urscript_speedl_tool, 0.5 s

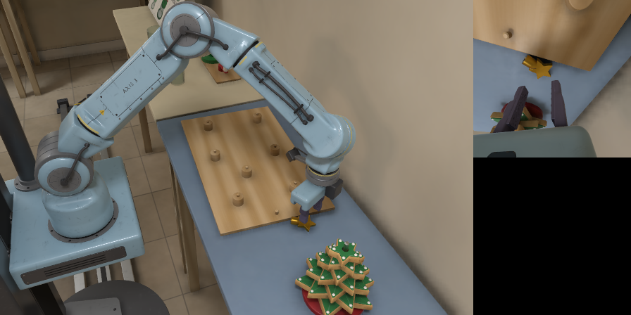R 175 664 637, 0 100 0, 69 0 73, 40. Camera 719, 0 64 77, 100 0 0

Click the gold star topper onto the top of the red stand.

speedl(in_tool([-0.003, 0.000, 0.067, 0.00, 0.00, 0.03]), a=5)
rq_move(113)
